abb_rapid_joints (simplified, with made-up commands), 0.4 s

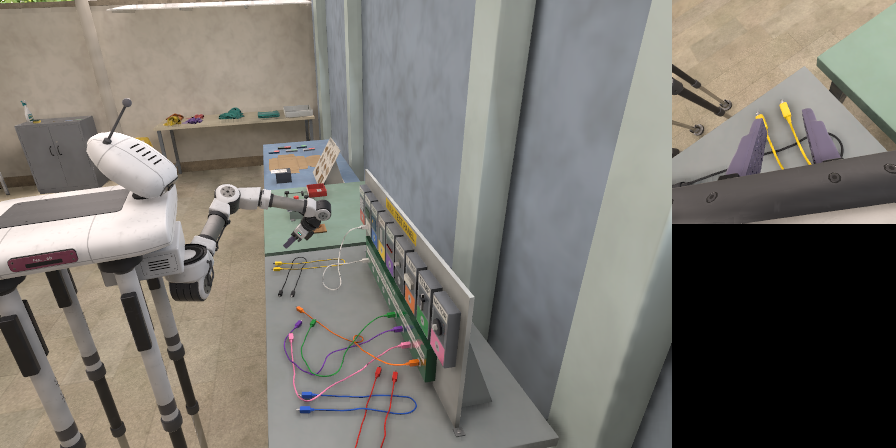R joints -68 117 109 88 79 115 -157, 610 341 112, -59 39 -71, 55 83 1, 40. Torso joints 565. Base. Camera 375 -1157 879, 26 87 -42, 95 -30 -4
MoveAbsJ [-68.3,116.6,109.5,88.4,79.0,115.2,-156.6], v10, fine, tool0;
g_MoveTo 39.8;
Set_torso [565.5];
Set_base [0.0,0.0,0.0];

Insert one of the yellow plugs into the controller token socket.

MoveAbsJ [-69.8,115.2,115.8,86.6,74.4,111.7,-162.6], v150, fine, tool0;
Set_base [0.1,0.0,0.0];
